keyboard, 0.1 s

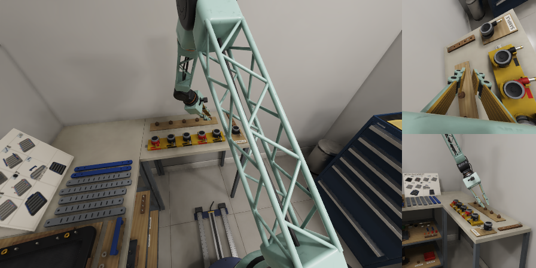R 47 659 901, 43 80 42, -14 51 -85, 23. Base. Camera 780, 0 68 74, 100 0 0

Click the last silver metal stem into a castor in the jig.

> d15 w16 k2 q2 l2
